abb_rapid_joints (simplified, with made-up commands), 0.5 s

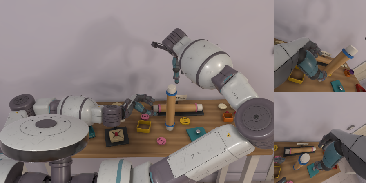R joints 34 125 23 111 96 -78 68, 645 -445 347, 1 1 -100, 82 -57 0, 59, tips 21 18 153, 34 98 155, 9 98 154. L joints 124 16 -86 121 23 -70 150, 639 -310 161, 17 -88 -45, -98 -18 -1, 69, tips 21 -13 153, 34 -103 155, 9 -103 155. Torso joints 275. Camera -388 -297 1015, 81 5 -59, 3 -100 -3
T_ROB_R: MoveAbsJ [34.4,124.7,23.3,111.0,95.8,-78.0,67.6], v10, fine, tool0;
T_ROB_R: g_MoveTo 59.4;
T_ROB_R: Set_thumb [21.4,18.1,153.2];
T_ROB_R: Set_index [33.9,97.6,154.7];
T_ROB_R: Set_middle [9.2,98.2,154.1];
T_ROB_L: MoveAbsJ [123.7,15.6,-86.3,121.2,23.0,-69.6,149.9], v10, fine, tool0;
T_ROB_L: g_MoveTo 69.2;
T_ROB_L: Set_thumb [21.3,-13.3,153.2];
T_ROB_L: Set_index [33.8,-102.9,154.8];
T_ROB_L: Set_middle [9.0,-102.9,154.9];
Set_torso [275.1];

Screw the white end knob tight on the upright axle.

T_ROB_R: MoveAbsJ [37.6,122.0,21.6,108.4,95.2,-80.1,62.5], v100, fine, tool0;
T_ROB_R: g_MoveTo 59.5;
T_ROB_R: Set_thumb [21.2,17.2,153.2];
T_ROB_R: Set_index [33.5,98.5,154.7];
T_ROB_R: Set_middle [9.2,98.3,154.1];
T_ROB_L: MoveAbsJ [125.7,19.4,-84.6,124.8,26.6,-69.7,149.0], v100, fine, tool0;
T_ROB_L: g_MoveTo 69.5;
T_ROB_L: Set_thumb [21.4,-12.5,153.9];
T_ROB_L: Set_index [33.5,-102.6,154.8];
T_ROB_L: Set_middle [9.2,-102.4,154.9];
